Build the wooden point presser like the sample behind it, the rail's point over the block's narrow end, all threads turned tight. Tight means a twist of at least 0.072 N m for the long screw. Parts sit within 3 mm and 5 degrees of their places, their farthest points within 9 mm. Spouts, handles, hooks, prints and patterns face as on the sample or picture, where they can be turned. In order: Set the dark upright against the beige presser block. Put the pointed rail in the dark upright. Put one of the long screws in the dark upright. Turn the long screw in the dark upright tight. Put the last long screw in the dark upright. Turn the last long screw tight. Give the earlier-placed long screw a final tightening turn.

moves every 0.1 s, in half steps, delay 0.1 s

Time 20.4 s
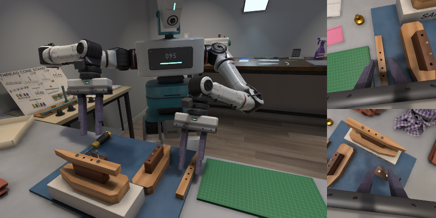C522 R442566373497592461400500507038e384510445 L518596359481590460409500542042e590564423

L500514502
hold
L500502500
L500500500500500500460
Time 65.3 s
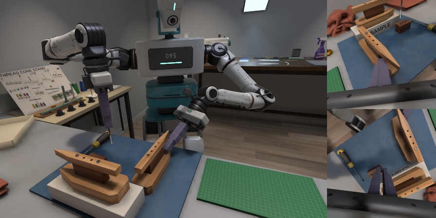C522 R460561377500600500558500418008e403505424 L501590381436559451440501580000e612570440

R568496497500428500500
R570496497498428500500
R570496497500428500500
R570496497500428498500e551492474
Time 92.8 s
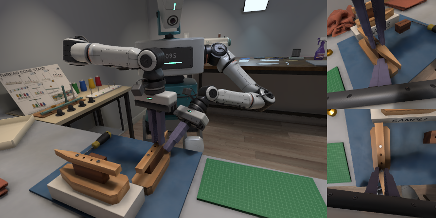C522 R495578377501600500407501537016e428507411 L501590382436559451440501580000e612570440

R499506496500380500500
R498506498500380500500
R498506498500382500500
R501506496500382500500e498508500
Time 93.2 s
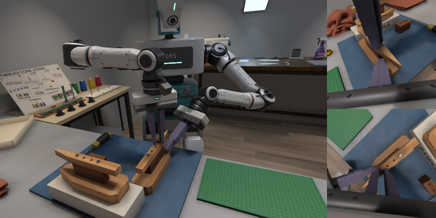C522 R495578377500600500413500451016e428509410 L501590382436559451440501580000e612570440

R501506496500382500500
R501506496500380498500
R500506498500382498500
R501506496500382500500
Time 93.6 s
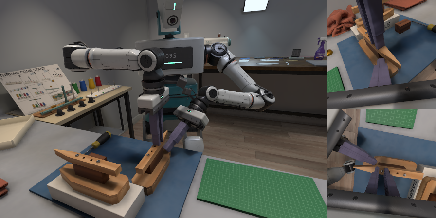C522 R495578377500600500473500404016e428511410 L501590382436559451440501580000e612570440

R501506496500382500500
R503506497502382500500e500504500
R501506496502382500500
R501506496500382498500
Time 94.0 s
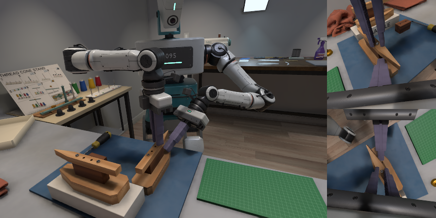C522 R495578377500600500558500419016e428512410 L501590382436559451440501580000e612570440

R502506498500382498500
R501506496500382500500
R501506494500380500500
R501506494500382500500
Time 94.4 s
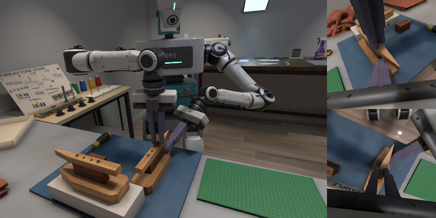C522 R495578377499600501600501494016e428513409 L501590382436559451440501580000e612570440

R500506498502382500500
R500506500502390500484
R498506500500430500500
R498506500500474500500
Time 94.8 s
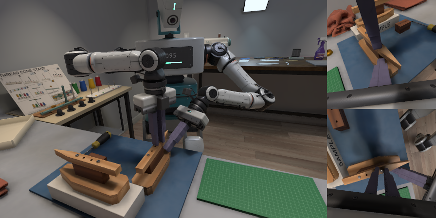C522 R495578376499600500569501573016e429515409 L501590382436559451440501580000e612570440

hold
hold
hold
hold
R498508500502550500500e502490500
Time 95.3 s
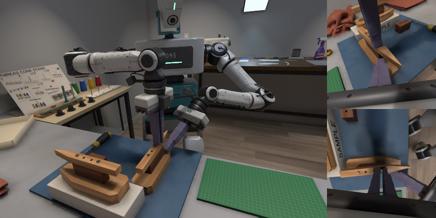C522 R495578376500600499560501580008e428515409 L501590382436559451440501580000e612570440

R498508500502600500500e502490500
R498508500502618500500
R500508500502620500500
R500508502502620500500
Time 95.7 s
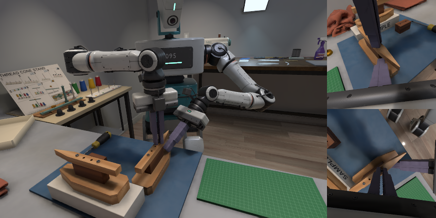C522 R495578376500600500597500524008e428513409 L501590382436559451440501580000e612570440

R500508502500620500500
R502508502502622500500
R502508500502622500500
R502508500500620498500
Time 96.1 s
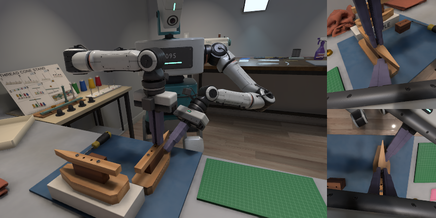C522 R495578376500600500579500439008e428513410 L501590382436559451440501580000e612570440

R502508500500620498500e498492502
R504508501502620498500e502488500
R504510499502620498500
R504510499500622498500
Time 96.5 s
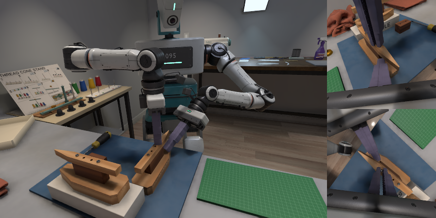C522 R495578376500600500503500400008e428511410 L501590382436559451440501580000e612570440

R505510497500622498500
R505510497500622498500
R503510497500622498500
R503510497500622498500
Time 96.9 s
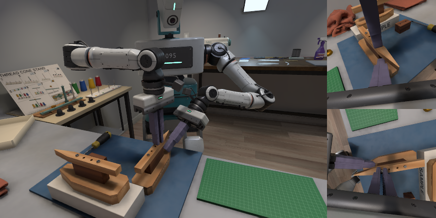C522 R495578376500600500424500435008e428509410 L501590382436559451440501580000e612570440

R501510496500622500500
R500510498500622500500e502488502
R500510498500622500500e502486502
R500510498500620500500
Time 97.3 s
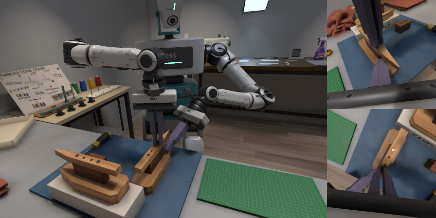C522 R495578376500600499402500519008e428507410 L501590382436559451440501580000e612570440

R500512498500620500500
R500512498498622500500
R500510498500622500500
R500508498500622500500
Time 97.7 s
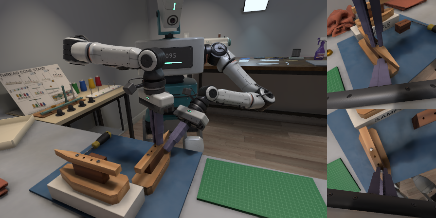C522 R495578376500600499462500593008e429504411 L501590382436559451440501580000e612570440

R500506498500614500510
R500504498500574500508
hold
hold
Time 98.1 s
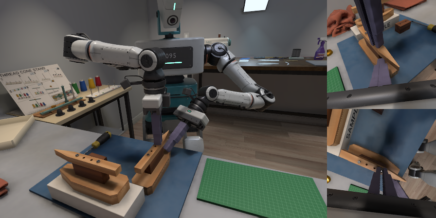C522 R495578376499600500516500599016e429503411 L501590382436559451440501580000e612570440

R500502498500494500500
R500496498500456500500
R500488498500412500500e498498502
R501486496500392500500e498498502
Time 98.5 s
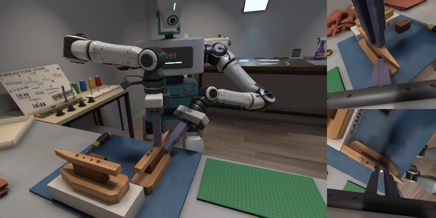C522 R495577376500600499482501598016e429503411 L501590381436559451440501580000e612570440

R501490496500388500500
R497496493500388500500
R496500489500388500500
R495502487500388500500
